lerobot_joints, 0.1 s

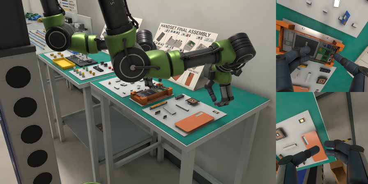R joints 26 7 92 41 -103 87, 483 -338 93, 0 0 -100, -26 -97 0, 10, tips 0 -14 129, 12 13 131, -12 13 131. L joints -36 2 90 -36 -66 -120, 484 5 56, 7 -1 -100, 96 27 6, 56, tips 0 37 136, 12 -37 137, -12 -37 137. Torso joints 735. Base. Camera -229 -817 527, 54 73 -43, 80 -60 -2
{"right_j1.pos": 25.7, "right_j2.pos": 6.6, "right_j3.pos": 91.8, "right_j4.pos": 40.5, "right_j5.pos": -103.3, "right_j6.pos": 87.0, "right_grip.pos": 8, "right_thumb_x.pos": 0.0, "right_thumb_y.pos": -14.2, "right_thumb_z.pos": 129.1, "right_index_x.pos": 11.5, "right_index_y.pos": 13.2, "right_index_z.pos": 130.8, "right_middle_x.pos": -11.5, "right_middle_y.pos": 13.1, "right_middle_z.pos": 130.8, "left_j1.pos": -36.1, "left_j2.pos": 2.0, "left_j3.pos": 90.3, "left_j4.pos": -35.7, "left_j5.pos": -65.7, "left_j6.pos": -120.2, "left_grip.pos": 45, "left_thumb_x.pos": 0.0, "left_thumb_y.pos": 37.0, "left_thumb_z.pos": 135.6, "left_index_x.pos": 11.5, "left_index_y.pos": -36.6, "left_index_z.pos": 136.9, "left_middle_x.pos": -11.5, "left_middle_y.pos": -36.6, "left_middle_z.pos": 136.7, "t1.pos": 734.7, "forward.pos": 0.0, "left.pos": 0.0, "turn_left.pos": 0.0}

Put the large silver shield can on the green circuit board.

{"right_j1.pos": 25.7, "right_j2.pos": 6.6, "right_j3.pos": 91.8, "right_j4.pos": 40.5, "right_j5.pos": -103.3, "right_j6.pos": 87.0, "right_grip.pos": 8, "right_thumb_x.pos": 0.0, "right_thumb_y.pos": -14.3, "right_thumb_z.pos": 129.1, "right_index_x.pos": 11.5, "right_index_y.pos": 12.6, "right_index_z.pos": 131.0, "right_middle_x.pos": -11.5, "right_middle_y.pos": 12.6, "right_middle_z.pos": 131.0, "left_j1.pos": -29.0, "left_j2.pos": -3.4, "left_j3.pos": 97.2, "left_j4.pos": -34.5, "left_j5.pos": -74.8, "left_j6.pos": -115.1, "left_grip.pos": 57, "left_thumb_x.pos": 0.0, "left_thumb_y.pos": 44.1, "left_thumb_z.pos": 143.6, "left_index_x.pos": 11.5, "left_index_y.pos": -43.6, "left_index_z.pos": 144.7, "left_middle_x.pos": -11.5, "left_middle_y.pos": -43.5, "left_middle_z.pos": 144.5, "t1.pos": 734.7, "forward.pos": 0.0, "left.pos": 0.0, "turn_left.pos": 0.0}
